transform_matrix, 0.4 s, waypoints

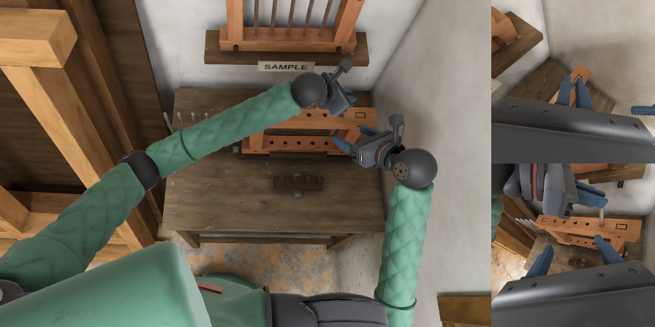R 549 -390 421, 66 44 -61, 45 -88 -15, 78. L 679 -406 397, 33 -68 -65, -90 -44 0, 11. Base. Camera 141 -118 1271, 35 0 -94, 2 -100 0
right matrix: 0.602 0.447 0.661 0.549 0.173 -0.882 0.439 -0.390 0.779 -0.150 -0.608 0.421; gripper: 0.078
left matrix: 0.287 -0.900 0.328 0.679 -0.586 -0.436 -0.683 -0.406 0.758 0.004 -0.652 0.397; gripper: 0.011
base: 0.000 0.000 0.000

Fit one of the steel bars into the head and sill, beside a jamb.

left matrix: 0.289 -0.900 0.327 0.679 -0.587 -0.436 -0.682 -0.405 0.757 0.005 -0.654 0.331; gripper: 0.000
